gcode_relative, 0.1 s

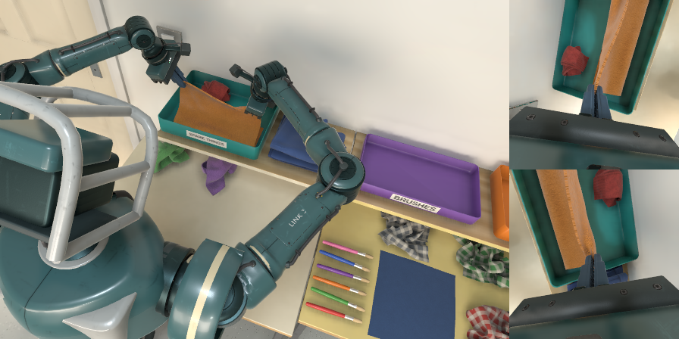R 614 -100 445, 37 26 -89, 92 0 39, 4. L 611 123 467, 35 -27 -89, -93 -1 -37, 3. Base. Camera -127 -306 1167, 59 14 -80, 33 -94 7

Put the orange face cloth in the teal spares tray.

T1 G91 G1 X6.4 Y0.3 Z-4.9 A-0.1 B-0.4 C0.0 S1.2
T2 G91 G1 X6.7 Y0.2 Z-4.7 A0.0 B0.0 C0.0 S0.0
